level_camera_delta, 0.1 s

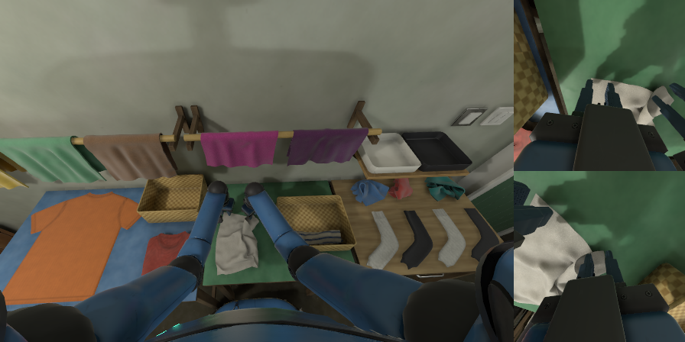R -24 869 426, -7 100 6, 69 0 72, 24. L -149 873 440, 1 100 9, 98 0 -20, 25. Base. Head -3 52. Camera 1684, 0 78 62, 100 0 0

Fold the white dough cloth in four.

R500500500500500500500 L500500500 B500500500
